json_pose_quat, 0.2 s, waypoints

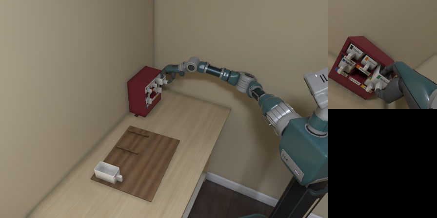R 427 -795 205, 27 -22 -94, 73 -59 34, 26, tips 16 25 124, 24 66 125, 7 66 125, -10 43 56, -22 42 51. Base. Camera 777 494 1050, -20 -75 -63, -97 24 2
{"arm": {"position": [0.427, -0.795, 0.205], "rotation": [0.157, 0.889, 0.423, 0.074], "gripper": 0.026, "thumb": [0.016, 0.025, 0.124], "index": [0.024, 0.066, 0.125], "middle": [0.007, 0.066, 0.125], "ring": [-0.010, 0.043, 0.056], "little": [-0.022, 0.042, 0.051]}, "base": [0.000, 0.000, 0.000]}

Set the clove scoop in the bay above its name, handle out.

{"arm": {"position": [0.430, -0.798, 0.206], "rotation": [0.160, 0.889, 0.422, 0.075], "gripper": 0.012, "thumb": [0.017, 0.048, 0.117], "index": [0.022, 0.055, 0.121], "middle": [0.005, 0.057, 0.121], "little": [-0.021, 0.042, 0.051]}, "base": [0.000, 0.000, 0.001]}
